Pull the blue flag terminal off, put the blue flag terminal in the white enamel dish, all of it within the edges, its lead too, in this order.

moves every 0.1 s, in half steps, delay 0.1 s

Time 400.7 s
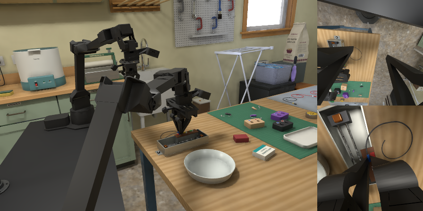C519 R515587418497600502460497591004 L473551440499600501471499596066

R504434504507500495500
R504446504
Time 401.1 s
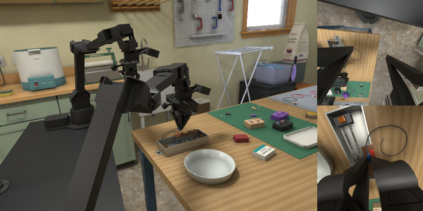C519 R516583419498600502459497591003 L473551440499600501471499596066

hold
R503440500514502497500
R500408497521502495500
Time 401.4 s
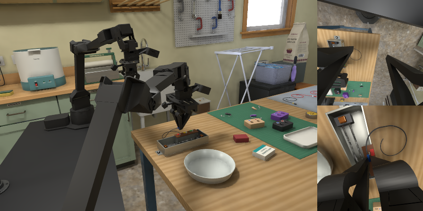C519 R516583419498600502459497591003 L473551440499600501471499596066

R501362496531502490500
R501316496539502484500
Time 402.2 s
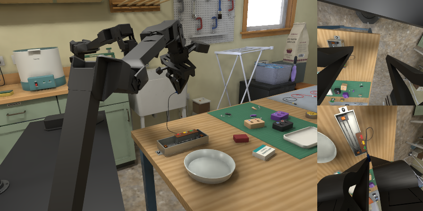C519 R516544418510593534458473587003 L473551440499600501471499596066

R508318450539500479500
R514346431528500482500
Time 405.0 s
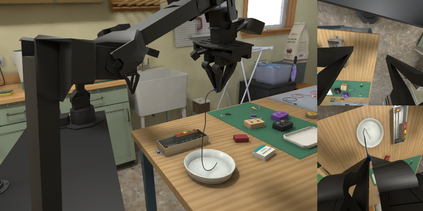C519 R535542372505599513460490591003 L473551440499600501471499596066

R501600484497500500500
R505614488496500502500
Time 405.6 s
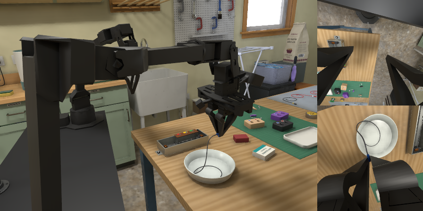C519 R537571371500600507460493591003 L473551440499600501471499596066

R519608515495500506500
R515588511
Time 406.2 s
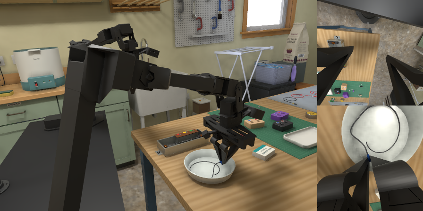C519 R540590373497600504460495592003 L473551441499600501471499596066

R499524501
R500516503500500500500
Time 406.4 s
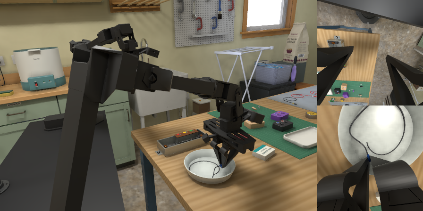C519 R540592373496600503460495592003 L473551441499600501471499596066

hold
hold
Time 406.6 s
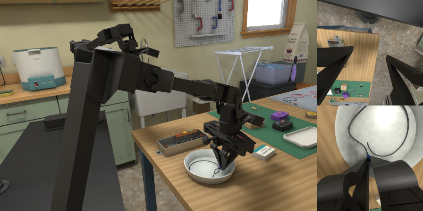C519 R540593373496600503461496592003 L473551441499600501471499596066

hold
R500496503501500499510
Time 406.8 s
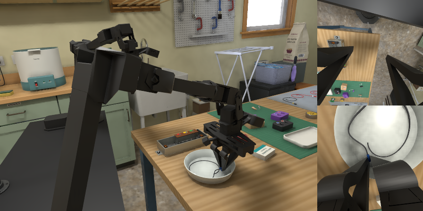C519 R540594373496600503461496592003 L473551441499600501471499596066

R500496503501500499509
hold
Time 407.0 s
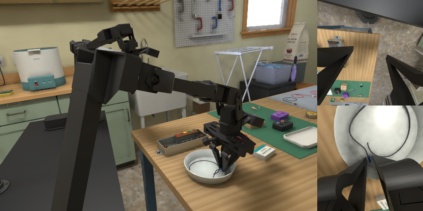C519 R540594373496600503461496592012 L473551441499600501471499596066

hold
R500492503
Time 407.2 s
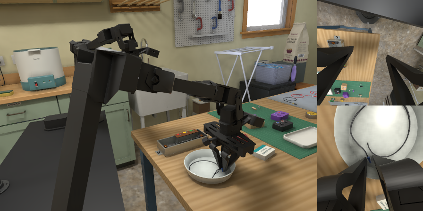C519 R540594373496600503460496592012 L473551441499600501471499596066

R506470503504500496500
R510446504508500494500
R510426501
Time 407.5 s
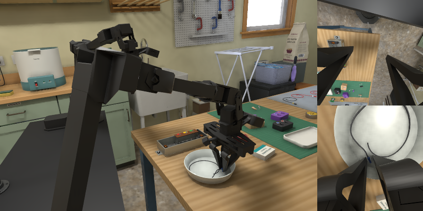C519 R539594373496600503460496592012 L473551441499600501471499596066

R510406498510500493518
R504380493
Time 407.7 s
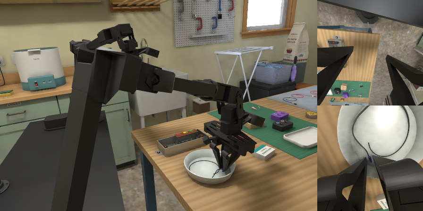C519 R540591372495600503460496592014 L473551441499600501471499596066

R498362487509500490540
R494352480508500491526
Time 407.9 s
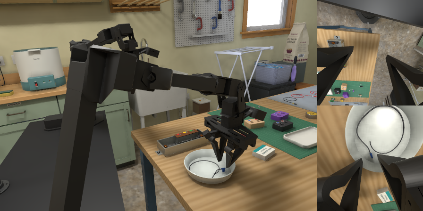C519 R539584371495600503460495592054 L473551441499600501471499596066

R493350478508500491512
R493364478
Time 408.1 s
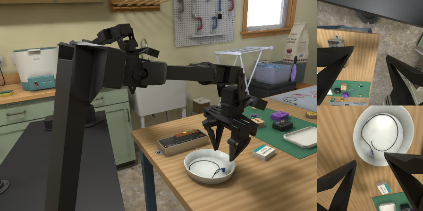C519 R538576370495600503460495592066 L473551441499600501471499596066

R495382482
R497410486
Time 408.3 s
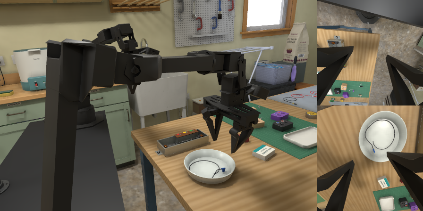C519 R538569368495600503461495592066 L473551441499600501471499596066

R498432493
hold
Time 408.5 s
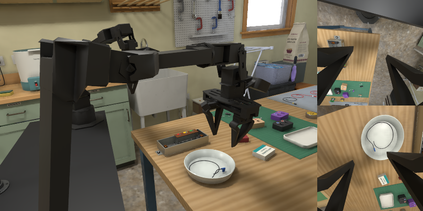C519 R538567367495600503461495592066 L473551441499600501471499596066

hold
hold
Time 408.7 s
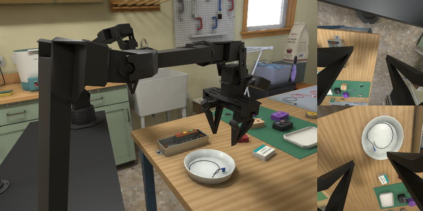C519 R538566367495600503460495592066 L473551441499600501471499596066

hold
hold
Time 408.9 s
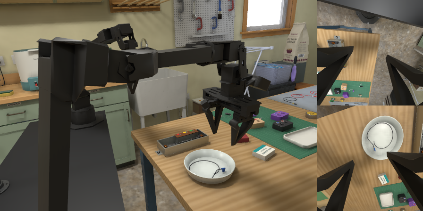C519 R538566367495600503460495592066 L473551441499600501471499596066

hold
hold
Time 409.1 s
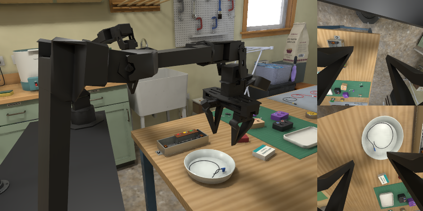C519 R538566367495600503460495592066 L473551441499600501471499596066

hold
R501458499
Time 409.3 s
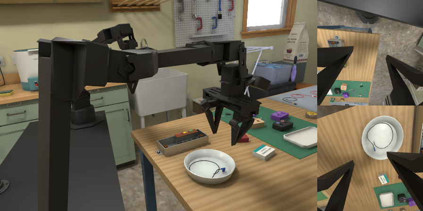C519 R538566367495600503460495592066 L473551441499600501471499596066

done
